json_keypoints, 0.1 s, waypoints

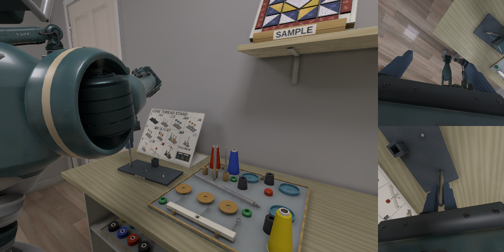R 559 32 929, 0 1 -100, -85 53 0, 12. L 494 308 1231, 0 0 -100, 0 -100 0, 110. Base. Camera -224 -430 1217, 96 20 -22, 20 -98 -1
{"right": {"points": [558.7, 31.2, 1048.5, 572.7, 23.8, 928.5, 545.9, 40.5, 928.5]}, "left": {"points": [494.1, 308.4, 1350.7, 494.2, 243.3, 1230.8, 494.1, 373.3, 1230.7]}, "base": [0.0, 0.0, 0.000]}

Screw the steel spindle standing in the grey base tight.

{"right": {"points": [558.7, 27.9, 1046.8, 575.7, 17.7, 926.7, 541.5, 41.3, 927.0]}, "left": {"points": [494.1, 307.8, 1351.2, 494.2, 242.8, 1231.2, 494.0, 372.8, 1231.1]}, "base": [0.1, 0.2, 0.000]}
